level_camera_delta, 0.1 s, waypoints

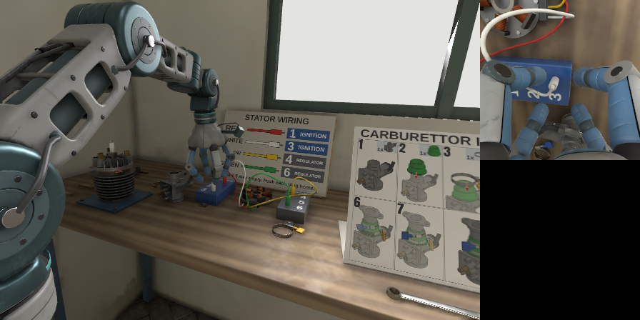R -76 222 686, 10 99 12, -90 14 -42, 52, tips 0 -36 158, 35 0 157, 0 35 158, -35 0 158. Base. Camera 316, 1 25 97, 100 -4 0

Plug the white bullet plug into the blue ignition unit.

R492437481523499492503t500499500i502500500m500502500r498500500 B500500500
